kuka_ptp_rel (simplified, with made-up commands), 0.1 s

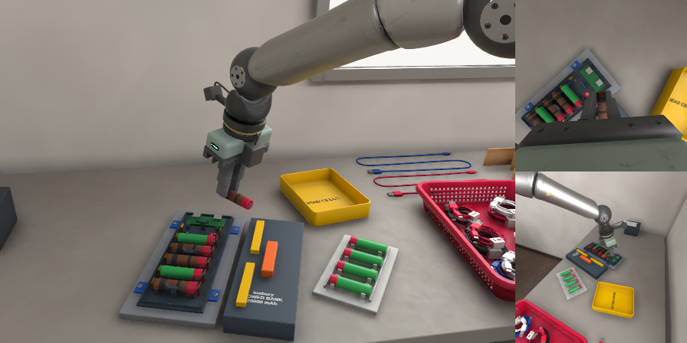R joints 36 49 -18 70 16 48 -3, 521 -510 917, 16 -21 -96, -79 -61 0, 16. Torso joints 488. Camera 604 216 1301, -17 -89 -43, -98 17 3

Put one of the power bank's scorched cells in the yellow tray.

PTP_REL {A1 -0.82, A2 -0.57, A3 -1.68, A4 1.60, A5 0.26, A6 -0.91, A7 3.65}
GRIP(0.0)
